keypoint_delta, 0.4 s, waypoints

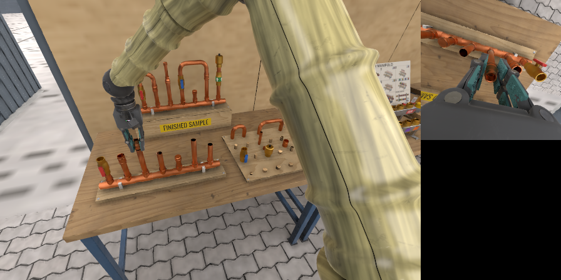R -271 441 563, 0 100 0, -96 0 -27, 23. Base. Head -14 37. Camera 650, 0 60 80, 100 0 0

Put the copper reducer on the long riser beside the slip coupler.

R500519500479500494522500506 B500500500 E500500
